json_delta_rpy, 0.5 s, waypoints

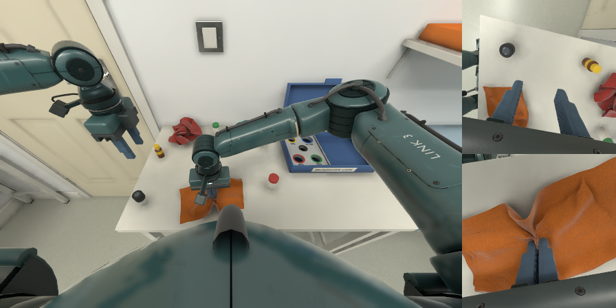R 354 61 14, -2 1 -100, -10 99 2, 3. L 408 267 183, 0 0 -100, 100 0 0, 44. Base. Head 0 48. Camera 108 0 489, 67 0 -74, 0 -100 0

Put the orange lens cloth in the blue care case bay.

{"right": {"position": {"x": 15.8, "y": -15.6, "z": 126.5}, "rotation": {"roll": 0.1, "pitch": 0.0, "yaw": -2.4}, "grip": 0.01}, "left": {"position": {"x": 0.2, "y": 0.0, "z": -0.1}}, "base": {"forward": -0.2, "left": 0.2, "turn_left": 0.0}, "head": {"pan": -0.1, "tilt": -0.1}}
